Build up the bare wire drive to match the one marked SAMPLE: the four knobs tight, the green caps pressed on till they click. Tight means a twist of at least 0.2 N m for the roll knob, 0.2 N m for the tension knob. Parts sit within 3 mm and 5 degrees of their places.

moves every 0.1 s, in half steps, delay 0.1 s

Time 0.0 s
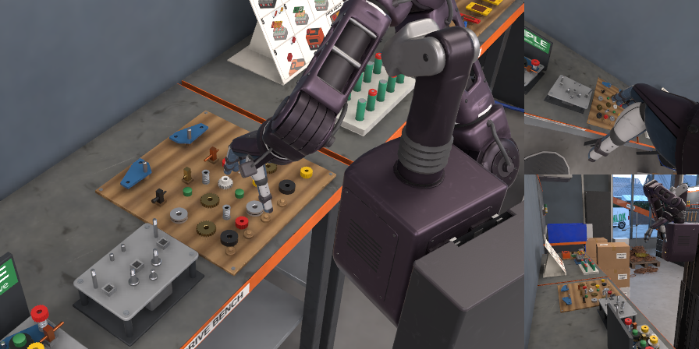C542 R496679443500600500444500583080t513490603i518589604m503590605r489590602l476588586e548610474

hold
B502500505
B507501518
B513502536
B519504551
B524505561
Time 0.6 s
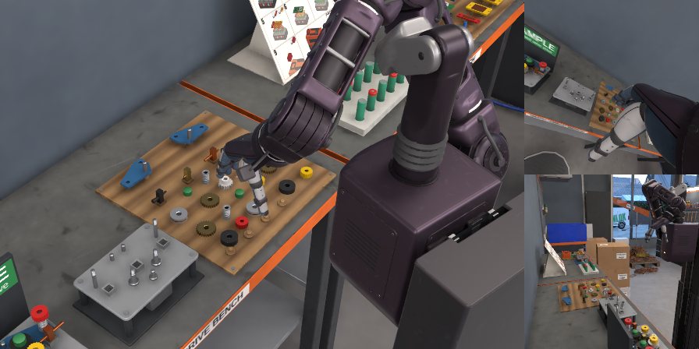C542 R492679441500600500438500579080t513490603i518589604m503590605r489590602l476588586e543610475

B526505567
B524505565
B522504559
B518503547
B512502531
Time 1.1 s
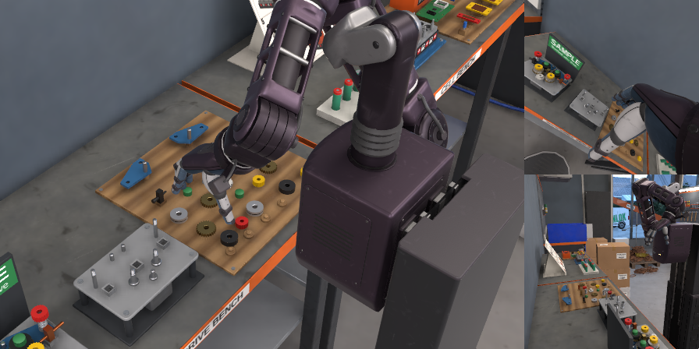C542 R479679434500600500422500562080t513490603i518589604m503590605r489590602l476588586e521610478

B505501514
hold
hold
hold
hold
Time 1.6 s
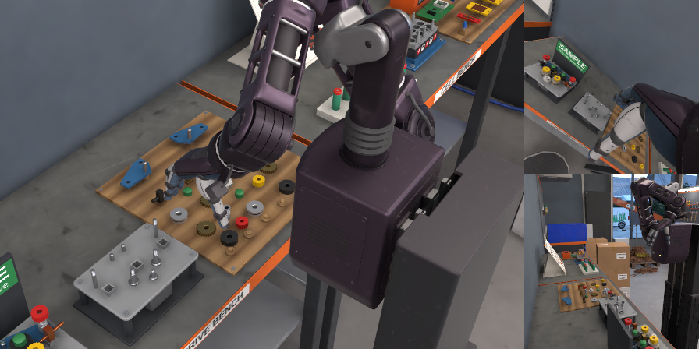C542 R477679432500600500419500559080t513490603i518589604m503590605r489590602l476588586e516610478

hold
hold
Ri501500500r500493501l500499501
Rm501500500r500468497l501483506
Ri502500500m502500500r501447475l505457499
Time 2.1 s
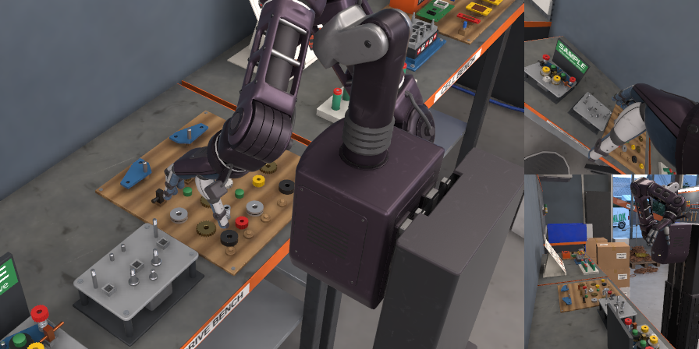C542 R477679432500600500419500559080t513490603i518589604m503590605r489585603l476587587e516610478

Rr502456458l506448476
Rr501478462l504466460
Rr500497479
Rr500500492l500501485
Rr501500496l500500496
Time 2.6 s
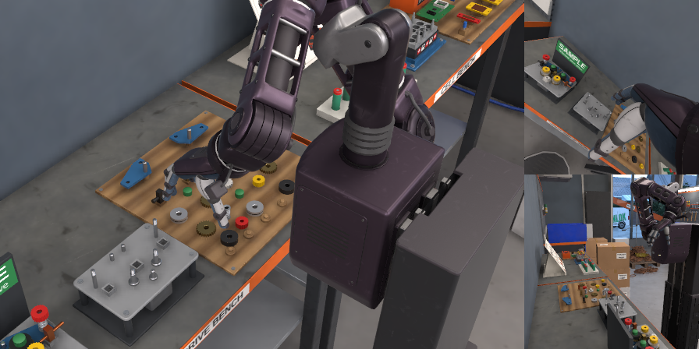C542 R477679432500600500419500559080t513489603i520589604m505590605r491534559l482533553e516610478

Rr501500498l500500498
R499504496493504498500
R499510490480510494500
R498514486466518490500e489510526
R497518479451526485500e486512538
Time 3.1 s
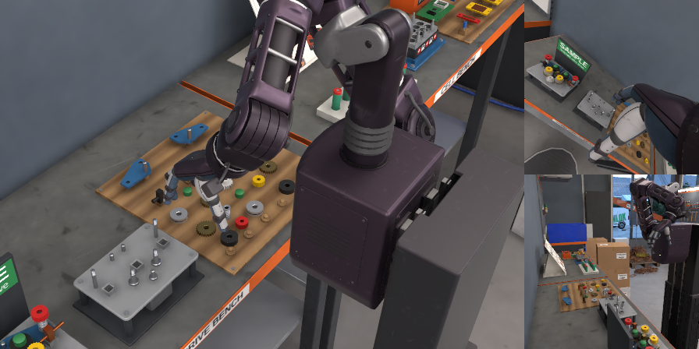C542 R477680431502600492422507562080t513489603i520589604m505590605r492534556l482533550e515611480

R495518472437536482500e481518547
R493516466425548474500e474528560
R486508461412562467500e470538571
R475498461404574458500e469546578
R462486465397586448500e470556585
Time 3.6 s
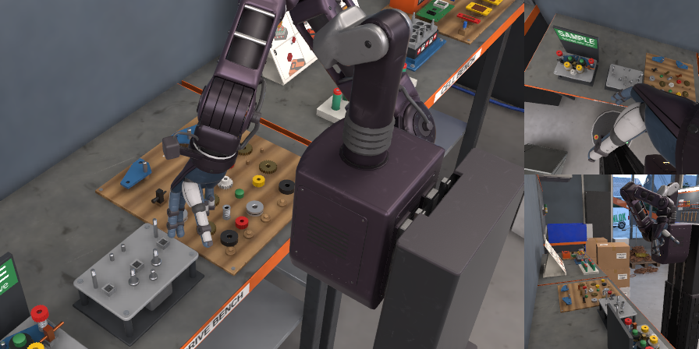C542 R475683421505576435456560567080t513489603i520589604m505590605r492534556l482533550e510616492

R444478475391598435500e471568589
R422472496386610423500e474582592
R399474523385618413500
R377486556382622402500
R359504595378626395500
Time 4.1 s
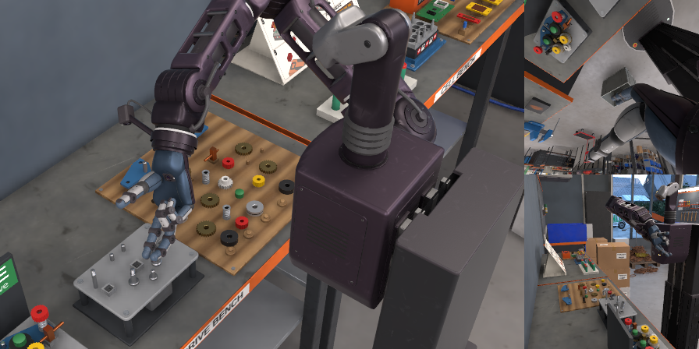C542 R455675419450506414539591484080t513489603i520589604m505590605r492534556l482533550e503633512

R342532641376634392500
R334564694375642395500
R346594737382644405500
R376612761397640418500
R418616759416630430500e528566539
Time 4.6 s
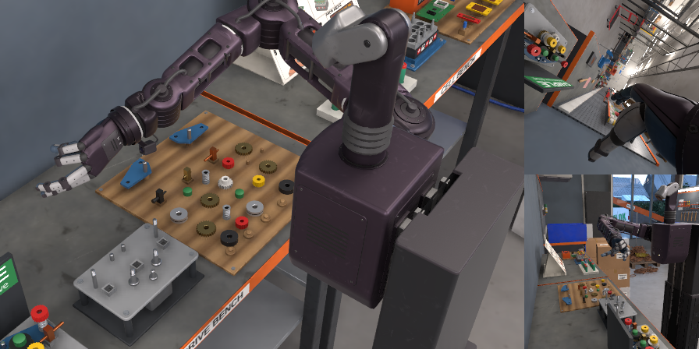C542 R416689465405530502494488401080t513489603i520589604m505590605r492534556l482533550e505659531

R458614746427620439500
R493610722433608445500
R520604699434600452500e527538524
R540602676437594458500e529542522
R552594645442584464500
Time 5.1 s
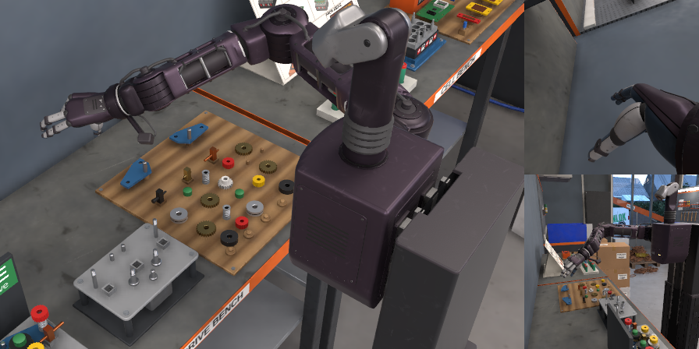C542 R413718523457583536411468468080t513489603i520589604m505590605r492534556l482533550e512672539

R560586618446576468500
R561574593451566474500
R557560570458556479500
R549548553467546482500
R538536535475534488500
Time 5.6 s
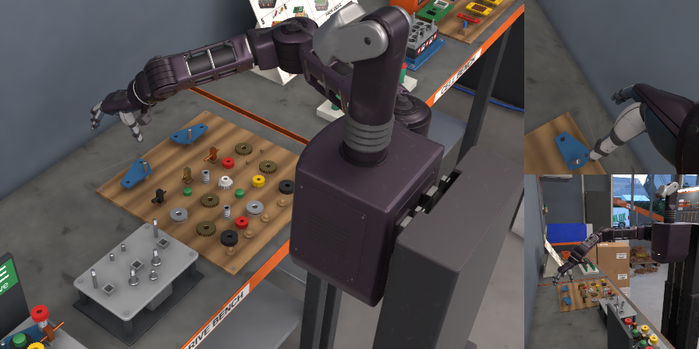C542 R428738547494599510406491533080t513489603i520589604m505590605r492534556l482533550e518680543

R525524521483522491500
R514512509492512494500
hold
hold
hold
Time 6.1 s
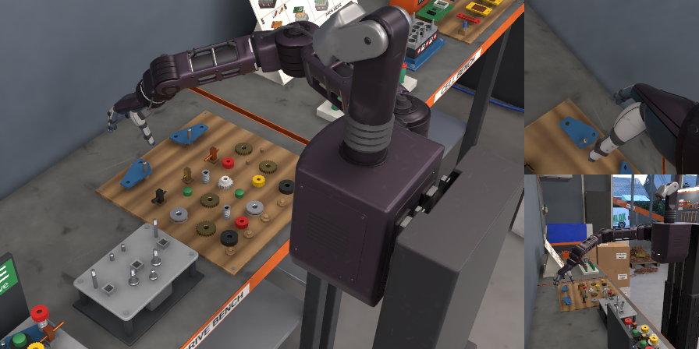C542 R433743551500600500411501546080t513489603i520589604m505590605r492534556l482533550e519683544

hold
hold
R500496494
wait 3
R502514496t500504501i500495501m500495500
R502532496t500512501i500486501m500488500e497512497
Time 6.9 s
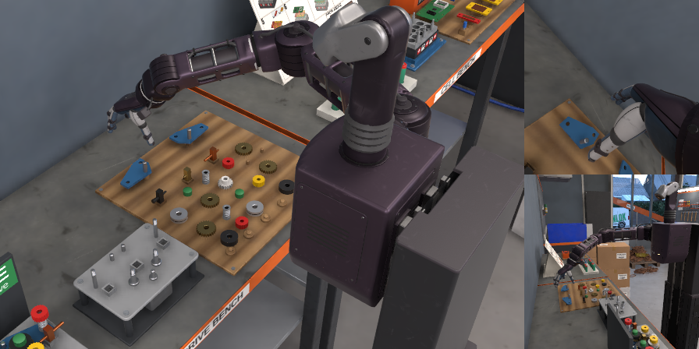C542 R433742551500600500411500546080t513490603i520589604m505589605r492534556l482533550e519682544

R500556497m500488500e493526493
R500568497500500503500t500505500i500496500m500495500e492536491
R500568497t500504500i500498500m500496500
R500556497t500509501i500495500m500495500r500500499l501500499
R500536497t500503500i500498500m500497500l501500500
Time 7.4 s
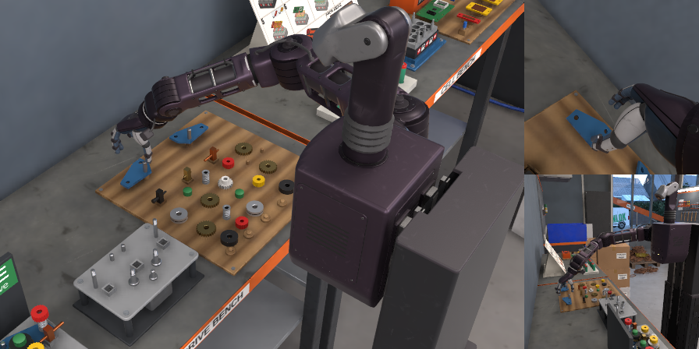C542 R433757551500600500411500546062t513502605i520576606m505577605r492534556l482533550e518689542

R502522496t500510500i500497500m500496500r500500499l500500499
R502510496t500498500i500502500m500501500r499500500l500500501
Rt500497500
hold
hold
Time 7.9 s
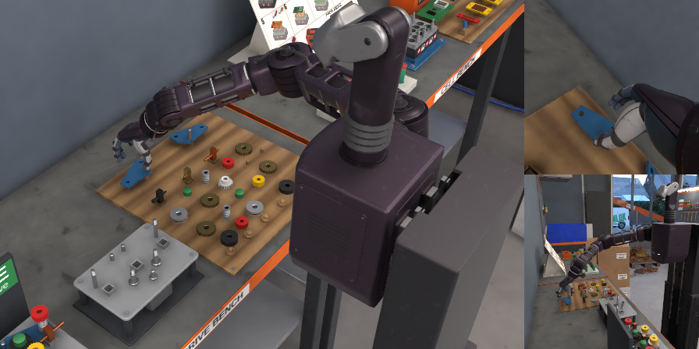C542 R433761551499600500411500546057t513505605i520574606m505575605r491534555l482533550e517692541

Rr501500500
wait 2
R504508499l500500499
R507518499501498499500
R507528499
R504530499
R503524497
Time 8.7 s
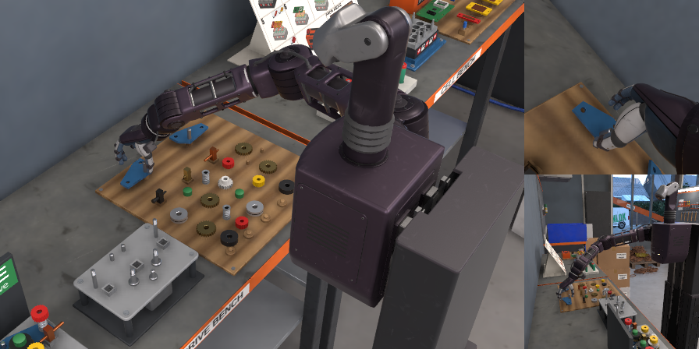C542 R434764551500600500411500545058t513504605i520575606m505575605r492534555l482533550e517694540

R501514499
R500508497
hold
hold
hold
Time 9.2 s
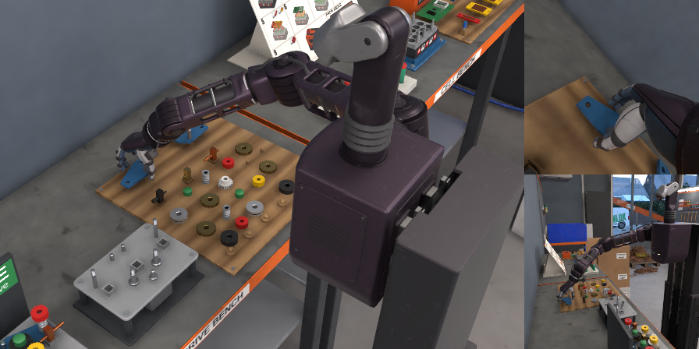C542 R434768551500600500411500545058t513504605i520575606m505575605r492534555l482533550e517697539

Rt500503500i500496500m500495500
hold
Ri500496500m500495500
Rt500503500i500496500m500495500
Rt500503500i500495500m500495500
Rt500503500i500495500m500495500
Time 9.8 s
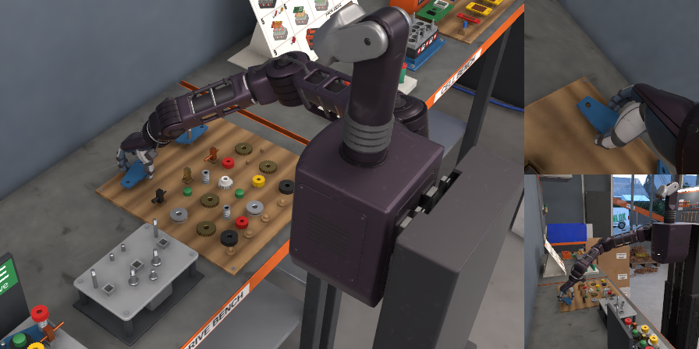C542 R434768551500600500411500545048t513508605i520569606m505568605r492534555l482533550e517697539

Rt500503500i500495500m500495500
Rt500499500i500495500m500499500
Ri500495500
Ri500494500m500501500
Ri500499500m500499500
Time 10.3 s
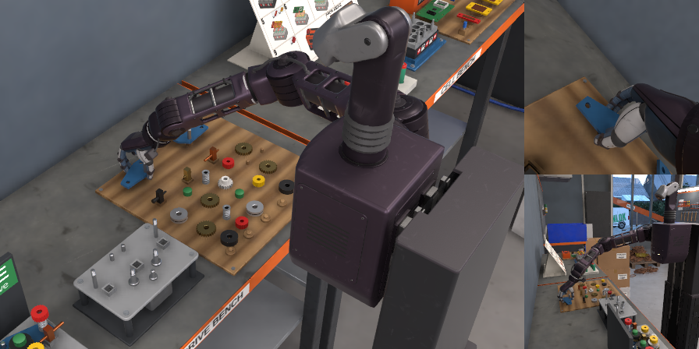C542 R434768551500600500411500545044t513507605i520562606m505565606r492534555l482533550e517697539

Rt500507499i500498499m500496499r500500499
Rt501514499i499496499m500493499r500500497l500500498
Rt501516498i499493498m500493498l501500498
R501494499m500493498
R502478496t500516498i499490498m500491498r500500498l501501498
R502458496r500500498l500500498
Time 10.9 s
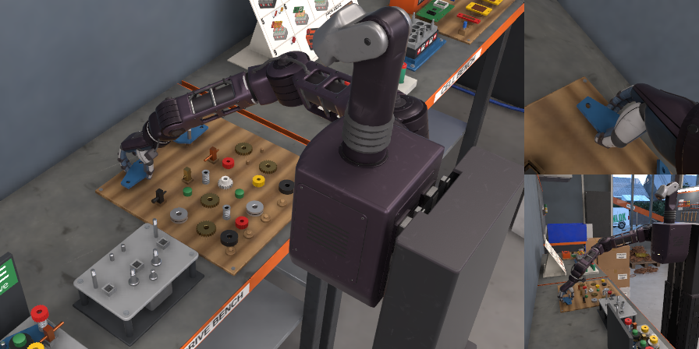C542 R434768551500600500411500545040t513509604i520561605m505564605r492534553l483533548e517697539

R500428489r500500498l500500498e511454517
R499406479t501516498i500492499r500500498l500500498e509442519
R498406448e508444514
R497422421r499500498l500500498e500456506
R497440399
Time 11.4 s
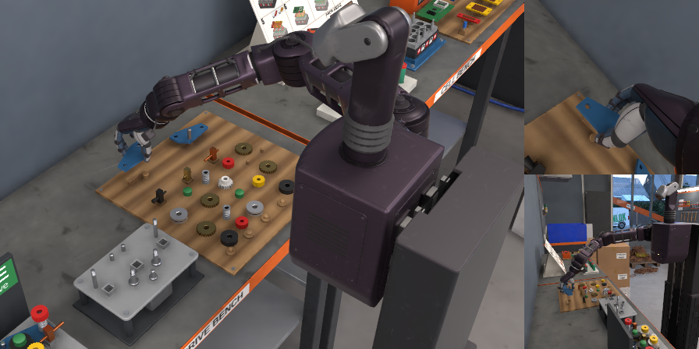C542 R434751547500600500411499546040t513509604i520560606m506563605r492534550l482533545e519686543

R497450391
R496462384r500501499l500501499
R496470384e464482479
R496478384
R498486382
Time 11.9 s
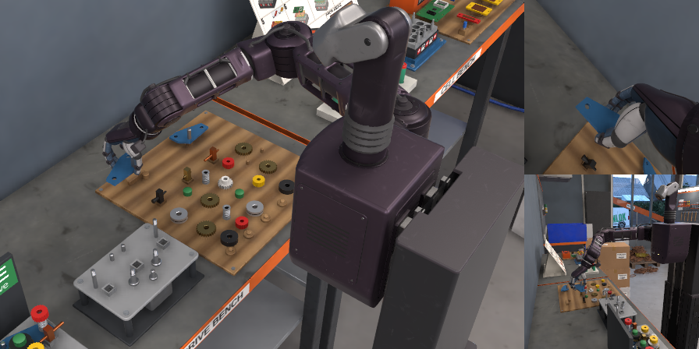C542 R433740521500600501411499546040t513509604i521560606m506563605r492534548l482534543e514681540

R498494380499500499500e442486455
R496498378
R496498378
R496498381
R497500388
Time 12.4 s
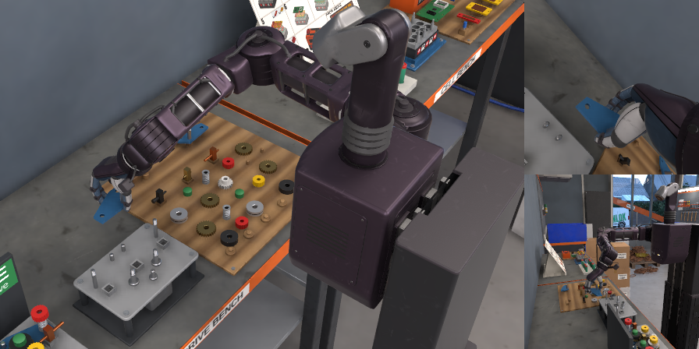C542 R432738493500600500411500546040t513509604i521560606m506563605r492535548l482534543e500679529

R498502398t502517498i498491498r500501499l500501500
R499508416
R500516438e465470448
R500520465e479476465
R501518483e491496484
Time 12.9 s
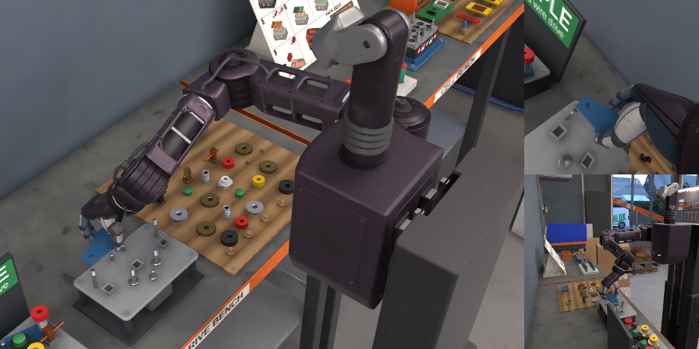C542 R431740470500600500411500546040t514509605i520560606m506563605r492535547l482535543e489680515

Re500516500
R501504499
hold
hold
hold
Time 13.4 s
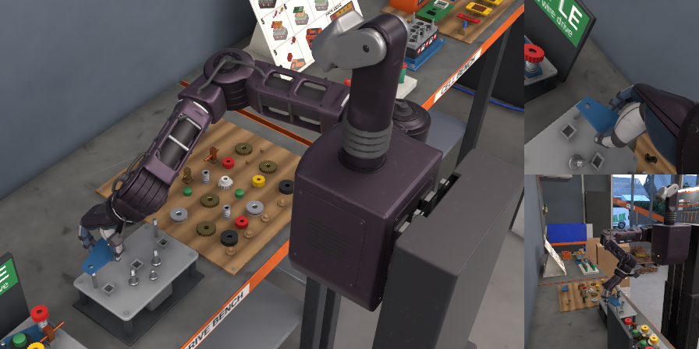C542 R431743468500600500411500546040t514509605i519560606m505563605r492535547l482535543e488680513

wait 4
R501500499
hold
hold
R501502499t500517498i500491498r500501500
R503506500
R503510500
R504512499
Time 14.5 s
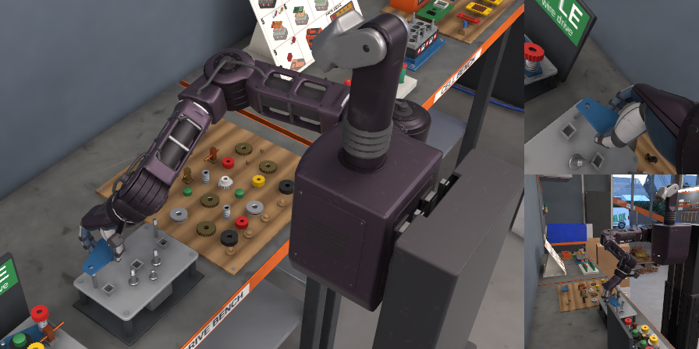C542 R431743469500600500411500546040t513509605i520560606m506563605r492536547l482535543e488680513

R504512499
R503512497
R501512499
R501512499
R501512499
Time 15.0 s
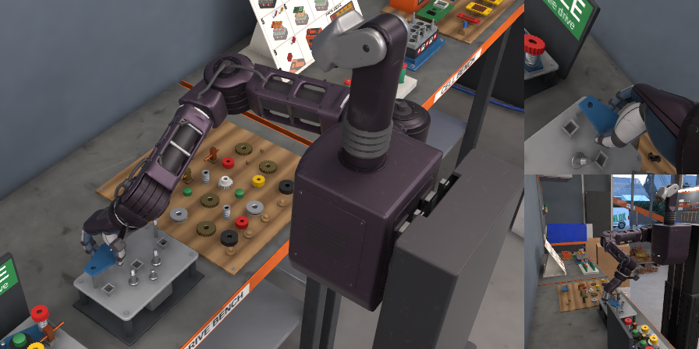C542 R432747469500600500411500546040t513509605i521560605m506563606r492536547l482535543e488683513

R501512499
R501512499
R501512499i499494499e503516503
R500512497t500511498i499493499m500492499e501520499
R500512497i499494499m500493499e500514497
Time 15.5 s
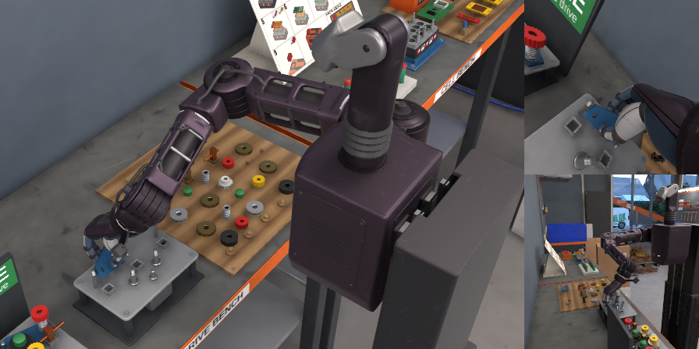C542 R432750469500600500411500546017t514524603i520552604m505556604r492536547l482535543e488685513

R501508499t500506499i499493499m500494499
R503506497t500502500m500496500
Rt500497501i500498500m500497500
R501498499r500499501l500499501
Rr500499502
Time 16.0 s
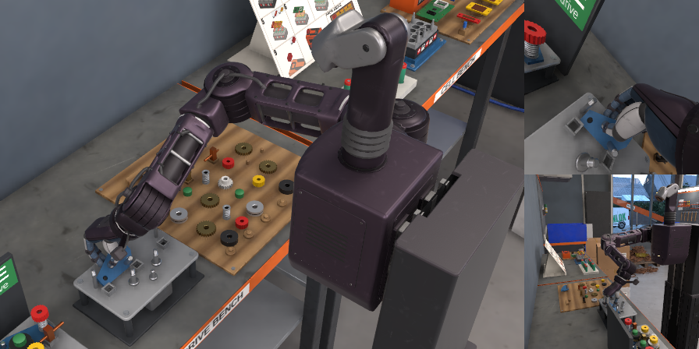C542 R431751469500600500411500546008t513529602i519548604m506552605r492536547l482535543e488687513

Rt500501500i500496500m499495499l501499502
R503500497t500504500i500496500l501500501
Rt500505499i500495499m500495498
Rm500495498
Rt500501500i500501500m500499499r500500501l500500501
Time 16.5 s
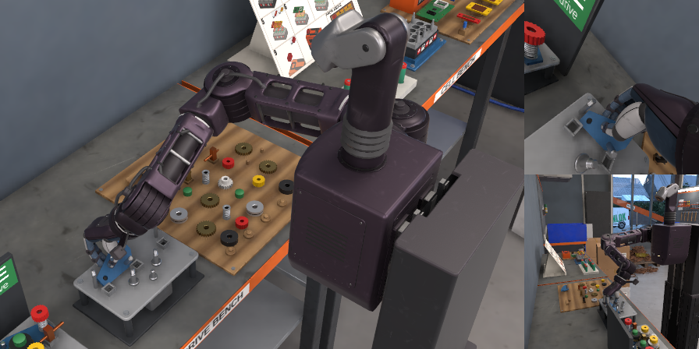C542 R431751469500600500411500546007t513528603i520546605m505550605r492535549l482534545e488687513

R503498497t500495501i500508500m500505500r500500503
Rt499492501i500512500m500508500r500499503l500499505
R503492497t499492501i500511500m500508500
R504480499501498501500i500506501m500504501r500500502l500499503
R506470497506492503500m500501500r500500502e497468500
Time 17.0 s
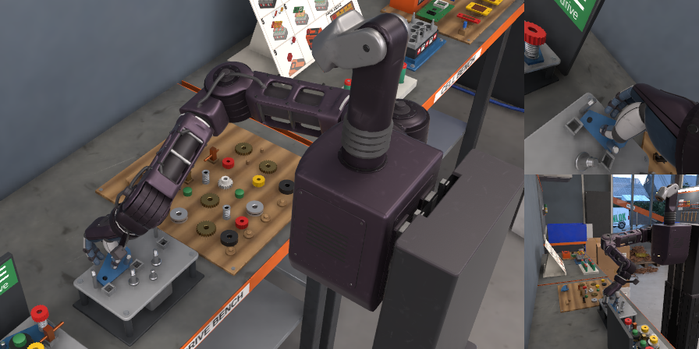C542 R432751469500600500411500546022t513522604i520557605m505557605r492534552l482533549e488686513

R510472496513482505500e497462500
R512480495517474506500r500500502e499460501
R514486495518468508500e500466503
R517488495519468509500r500499501e501466501
R520490495519466512500
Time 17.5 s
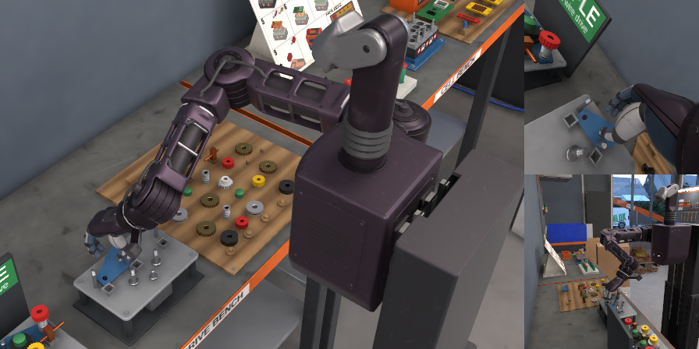C542 R434745469495599510405492530026t512520604i520559606m505558605r492534555l482533550e488678514

R523494495518468513500
R524494497518468513500
R526498498515468513500
R524500497515470513500e513506523
R524502497512474513500e513510523
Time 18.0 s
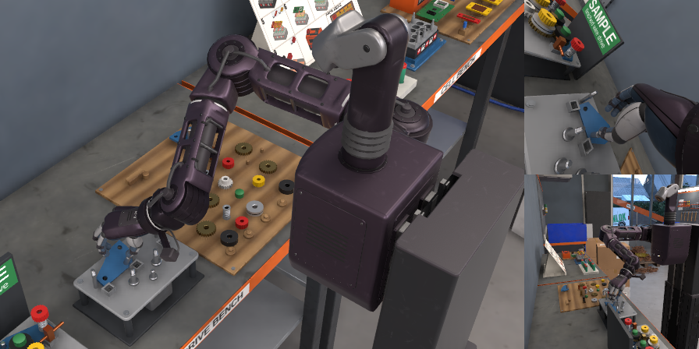C542 R438743469480596521402479501026t512520604i520559606m505558605r492533555l482533550e490674516

R521504499509478510500e511504517
R518502499508482509500
R517500498505490506500
R516502496
R509500498500498500500
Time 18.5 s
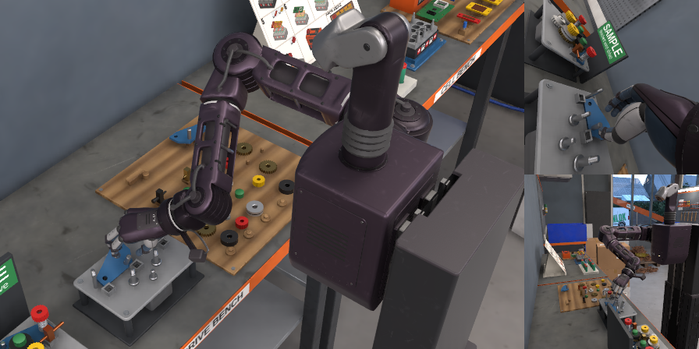C542 R443744469468591524406471482026t512520604i520559606m505558605r492533555l482533550e492676520

hold
hold
hold
hold
R496512501500498500500t500501500i500497499
R491522505501494499500t501510498i499493498m500496499r500500499e507522510
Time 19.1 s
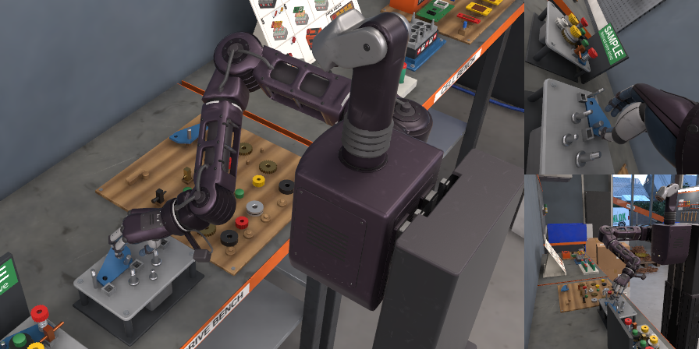C542 R444744469467591524406471481026t512520604i520559606m505558605r492533555l482533550e492676520

R488528508t500503500i500497499m500497500r500501500
R490524507t501511498i499495499m500495499r500501499e509532513
R493520504t500497501i500503501m500501501r500500501e509536510
R494516503t501508498i500497500m500496499r500500499l500500499e509530510
R497510500t500495501i501502501m500501501r500500501l500500501e507520507
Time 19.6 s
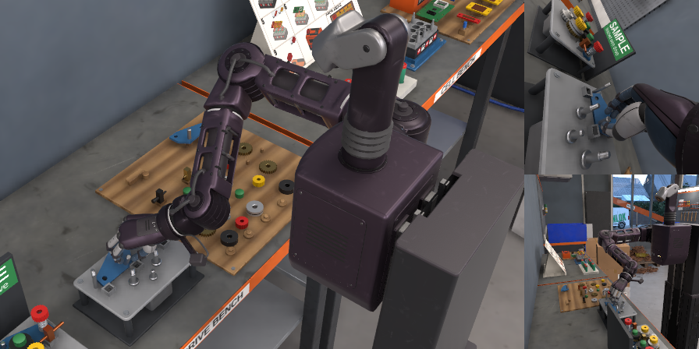C542 R442750470468592524406472479015t513527604i519554605m505555605r492534555l482533550e494682523

hold
R500500497
hold
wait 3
Rt500505500i500495500m500495500
hold
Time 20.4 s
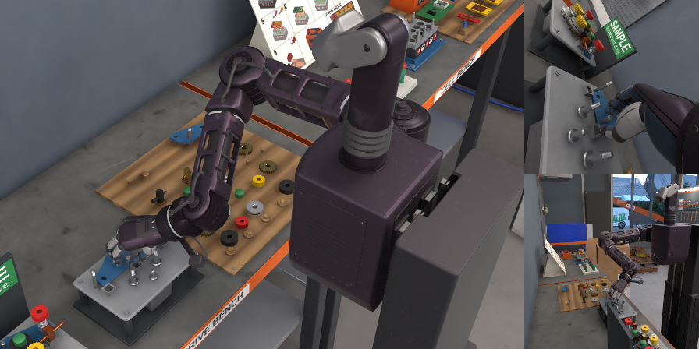C542 R441751471467592524406472479019t513523604i520555605m505555605r492534556l482533551e495685523

Ri500494500m500495500
Rt500504500i500494500m500495500
Rt500504500i500494500m500495500
Ri500494500m500494500
Rt500499500i499499499m500494500
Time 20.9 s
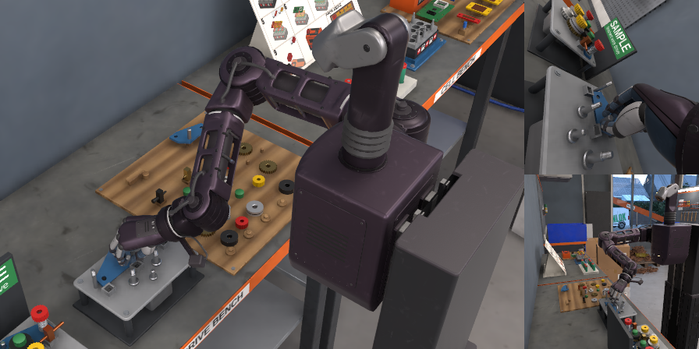C542 R441751471467592524406472479004t513529605i521547606m505547606r492534556l482533551e495685523

Rt500505498i498496498m500498498r500500499l501500499
Rt501512496i498494497m499497497r500500497l501500498
Rt501514495m499497497
R501492499i499493498m500496498l501500498
R499482499r500500498l500500498
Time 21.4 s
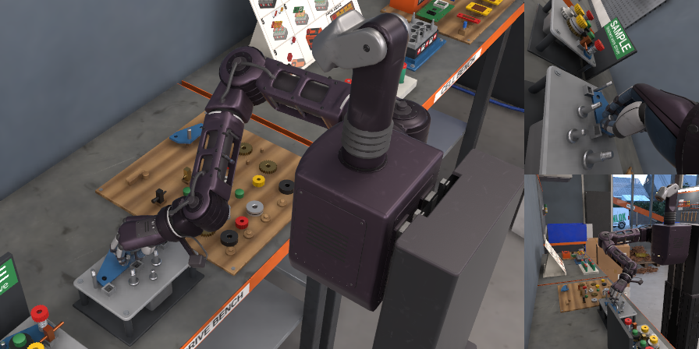C542 R441751471467592524406472479001t512531604i520546606m505544604r492534553l483533549e495685523

R497472500497500494500t502510497i498491497r500500498l500500498
R496466501491500487500i497491496r500500498l500500498
R494462503485502478500
R493460504480504472500r500500498l500500498e511440512
R491462502477504469500t502511496i498490496r499500498
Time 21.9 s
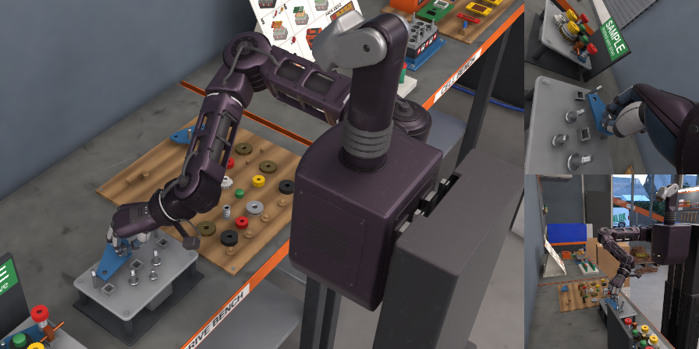C542 R441744471477596517404481481000t513532604i520546606m505544604r492534551l482533546e496679525

R490464501477502469500r499500498l500501498
R487472495481502474500t502513495i497489496m499496498r500501498
R482480487485502481500t502514495m499495498
R481492482489502488500t503515494i496489495m499494497r500501499l500501499
R484502482t503514494i497489496m500494497r500501499
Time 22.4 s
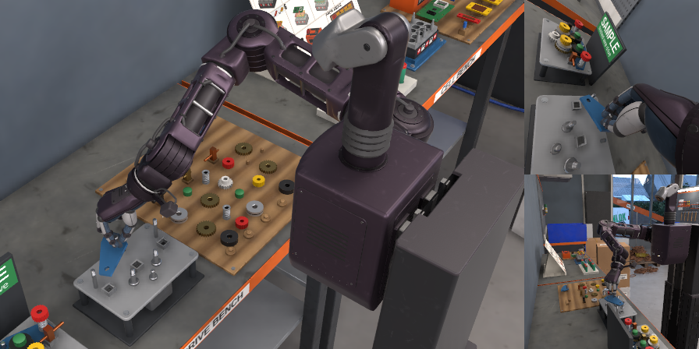C542 R438737470499600501401499485000t512534603i521546606m504542604r492535548l482534544e497668525

R491504487
R496502493
hold
hold
hold
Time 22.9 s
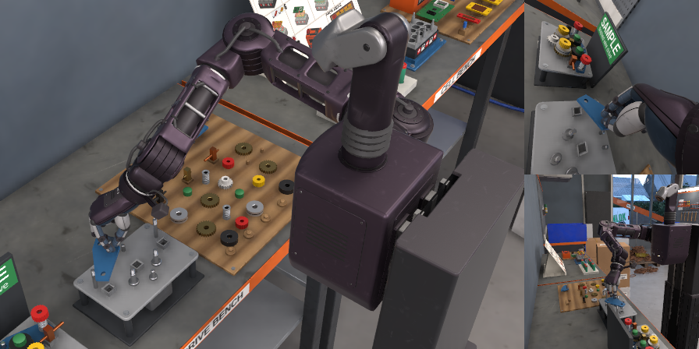C542 R436738468500600500401500485000t512536603i522545606m505540603r492535547l482535543e495668523

hold
hold
hold
R501494499499504501500
R503490497498508504500
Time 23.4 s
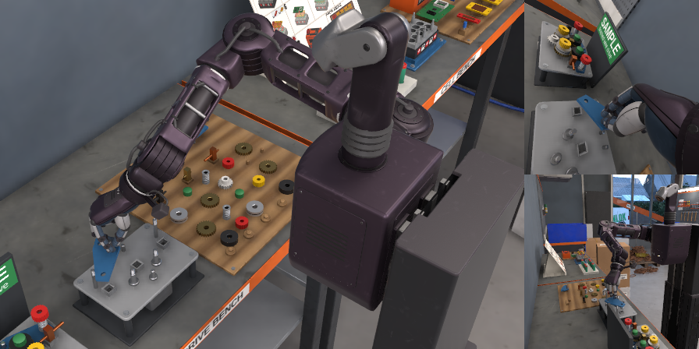C542 R436738468500600500401500485000t512536603i522545606m505540603r492535547l482535543e495668523

R503490497498518507500e500500500
R506494497495526510500e499506499
R506498497495532513500
R507502499494534514500
R507502499497534514500
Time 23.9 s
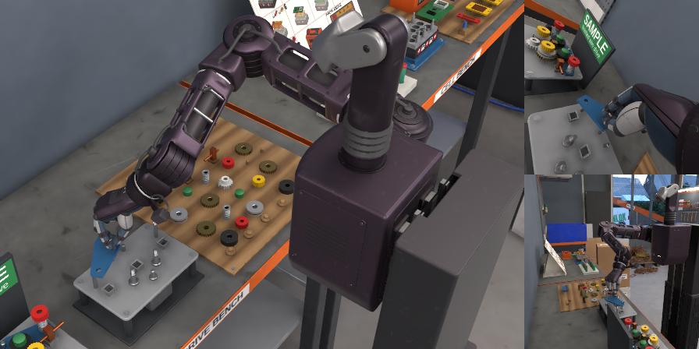C542 R437736468492600497400492505000t513536603i522545606m505540603r492535547l482535543e496669524

R507502496497532514500
R506502495499530514500
R506502495498526513500e485506481
R504502496500522511500e484496477
R503502497500518508500e487490480
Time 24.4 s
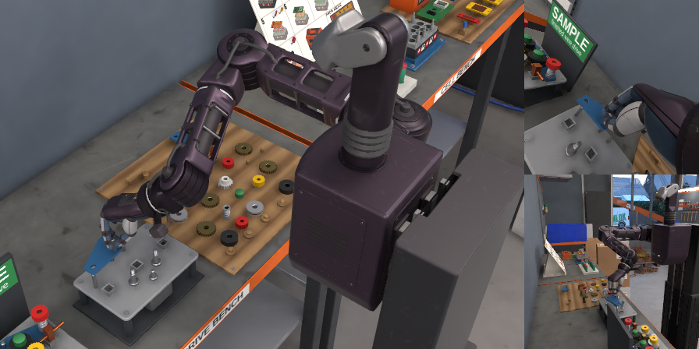C542 R438737468480598498406481530000t513536603i522545606m505540603r492535547l482535543e493675522

R503506497501512504500e488492481
R501506499
R501506499e496494493
Re497496494
hold
